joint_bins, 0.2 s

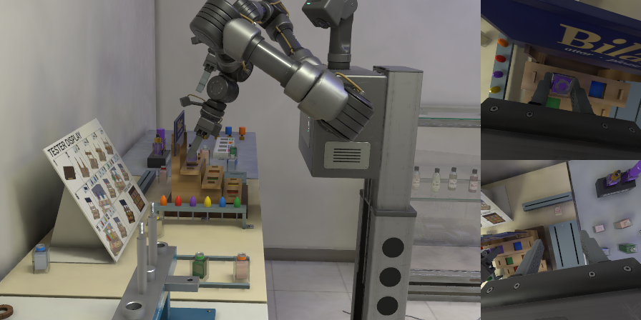R joints 150 44 -115 129 -75 20 -7, 457 -290 333, 42 0 -91, 0 -100 0, 62. L joints 124 -6 -108 116 -69 0 31, 461 -14 170, 43 0 -90, -1 -100 0, 32. Torso joints 713. Base. Camera 317 1530 529, 0 -97 -24, -100 -1 2

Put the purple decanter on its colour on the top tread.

128 128 128 128 128 128 128 144 127 127 127 128 128 126 129 0 128 128 128 128
